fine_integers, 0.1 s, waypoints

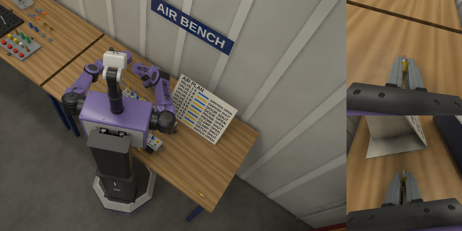R 475 -151 39, -35 -74 -57, -90 43 0, 13. L 681 269 38, 29 76 -58, 93 -36 0, 13. Base. Camera -588 -255 1657, 49 -2 -87, 16 -98 11
47481,-15132,3857,12036,-19040,6264,1272,68071,26893,3792,-19787,-13617,-10242,1270,0,0,0

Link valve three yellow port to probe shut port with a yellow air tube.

47473,-15063,5038,12011,-19050,6205,0,67944,26791,4954,-19806,-13604,-10251,0,11,0,-5
